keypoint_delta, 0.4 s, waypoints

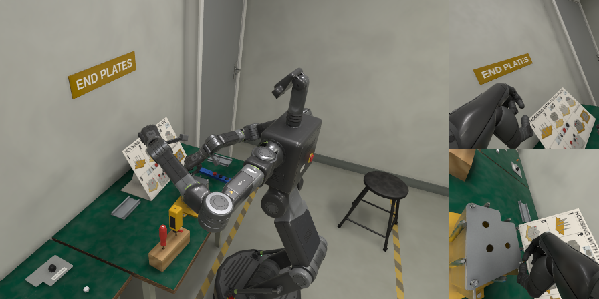R -106 1015 1325, -10 97 23, -92 0 -40, 0, tips 17 36 107, 19 55 108, 7 45 64, -10 42 57, -22 42 52. L -242 691 1121, -11 75 65, 49 61 -62, 7, tips 18 -31 106, 18 -63 108, 6 -44 74, -10 -40 66, -21 -39 60. Base. Camera 1138, 4 54 84, 100 -7 0

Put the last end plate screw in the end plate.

R499504500t500503499i500498499m500499503r500499503l500499501 L501500500t500500500i500501500m500500500r500501499l500500500 B500500500
